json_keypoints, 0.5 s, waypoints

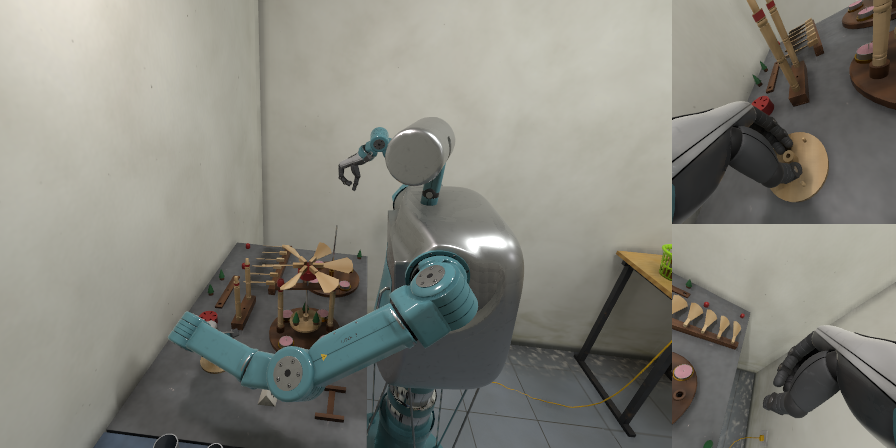R 270 -521 325, 0 0 -100, 90 -43 0, 6, tips 13 17 124, 20 36 109, 5 38 107. L 566 82 24, -19 -10 -98, -45 89 0, 24, tips 15 -27 124, 21 -66 125, 4 -66 125. Base. Camera 241 756 784, 4 -90 -44, -99 -8 7
{"right": {"points": [270.4, -520.1, 444.9, 258.5, -515.1, 325.0, 281.7, -526.0, 324.9], "thumb": [13.2, 16.7, 124.3], "index": [20.0, 36.4, 108.6], "middle": [4.9, 38.3, 107.0]}, "left": {"points": [588.1, 93.3, 141.6, 555.7, 101.6, 24.3, 575.6, 62.3, 24.3], "thumb": [15.4, -27.3, 124.0], "index": [21.1, -66.3, 125.2], "middle": [4.2, -66.3, 124.9]}, "base": [0.0, 0.0, 0.000]}

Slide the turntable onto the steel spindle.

{"right": {"points": [270.4, -520.1, 444.9, 258.4, -515.1, 324.9, 281.8, -526.1, 324.9], "thumb": [13.3, 16.7, 124.3], "index": [20.0, 36.3, 108.6], "middle": [4.9, 38.1, 106.8]}, "left": {"points": [588.1, 93.4, 141.8, 558.5, 96.1, 24.4, 572.8, 67.9, 24.4], "thumb": [15.5, -32.8, 124.0], "index": [21.1, -58.6, 125.2], "middle": [4.2, -58.6, 124.9]}, "base": [0.0, 0.1, 0.000]}
